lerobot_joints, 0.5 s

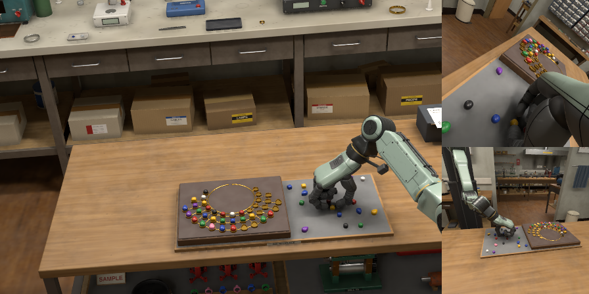R joints -1 23 83 35 -91 -66, 630 132 15, 0 0 -100, 31 95 0, 8, tips 22 37 128, 23 76 130, 8 53 89, -13 48 80. Torso joints 699. Camera -637 890 1216, 78 -28 -56, -38 -92 -7
{"j1.pos": -1.1, "j2.pos": 22.5, "j3.pos": 82.5, "j4.pos": 34.6, "j5.pos": -90.9, "j6.pos": -65.9, "grip.pos": 7, "thumb_x.pos": 22.0, "thumb_y.pos": 37.2, "thumb_z.pos": 128.4, "index_x.pos": 23.5, "index_y.pos": 76.4, "index_z.pos": 130.4, "middle_x.pos": 7.9, "middle_y.pos": 52.7, "middle_z.pos": 89.5, "ring_x.pos": -13.4, "ring_y.pos": 48.1, "ring_z.pos": 79.7, "t1.pos": 699.1}

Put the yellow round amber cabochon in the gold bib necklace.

{"j1.pos": -1.0, "j2.pos": 22.4, "j3.pos": 81.5, "j4.pos": 34.6, "j5.pos": -89.9, "j6.pos": -66.7, "grip.pos": 0, "thumb_x.pos": 22.0, "thumb_y.pos": 42.2, "thumb_z.pos": 128.4, "index_x.pos": 23.7, "index_y.pos": 69.0, "index_z.pos": 130.3, "middle_x.pos": 7.8, "middle_y.pos": 52.3, "middle_z.pos": 89.5, "ring_x.pos": -13.4, "ring_y.pos": 48.0, "ring_z.pos": 79.0, "t1.pos": 699.1}
